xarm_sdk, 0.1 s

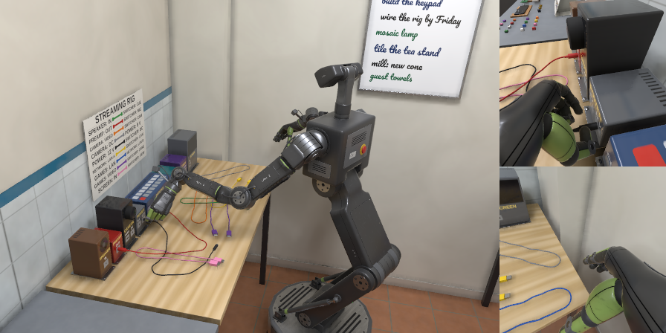R 469 -216 979, 13 46 -88, 95 -31 -2, 96, tips 15 -12 123, 21 106 124, 4 106 125, -13 107 122, -28 104 102. L 521 623 856, 45 31 -84, 58 -81 1, 11, tips 17 -29 106, 17 -65 108, 6 -43 74, -10 -41 63, -22 -40 58. Base. Camera -798 1549 1826, 58 -70 -42, -75 -66 4
right.set_servo_cartesian([468.5, -216.2, 978.6, -178.7, -28.3, 71.4])
right.set_gripper_position(850)
right.move_thumb(15.0, -12.1, 123.1)
right.move_index(21.1, 105.7, 124.2)
right.move_middle(4.0, 106.4, 125.3)
right.move_ring(-12.5, 106.7, 121.6)
right.move_little(-28.1, 104.4, 102.2)
left.set_servo_cartesian([520.8, 623.4, 856.1, 179.6, -33.1, 35.8])
left.set_gripper_position(95)
left.move_thumb(17.3, -28.7, 106.0)
left.move_index(17.4, -65.5, 107.6)
left.move_middle(6.3, -43.3, 73.5)
left.move_ring(-10.3, -40.7, 63.1)
left.move_little(-22.0, -39.6, 57.9)
base.move(0.0, 0.0, 0.0)

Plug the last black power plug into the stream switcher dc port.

right.set_servo_cartesian([468.1, -216.1, 978.9, -178.7, -28.4, 71.4])
right.move_thumb(14.9, -12.0, 123.1)
right.move_ring(-12.6, 106.7, 121.6)
right.move_little(-28.2, 104.3, 102.2)
left.set_servo_cartesian([493.4, 622.9, 876.8, 179.6, -33.0, 29.6])
left.set_gripper_position(96)
left.move_index(17.0, -65.8, 107.7)
left.move_middle(6.3, -43.4, 74.1)
left.move_ring(-10.3, -40.7, 65.0)
left.move_little(-21.7, -39.8, 58.1)
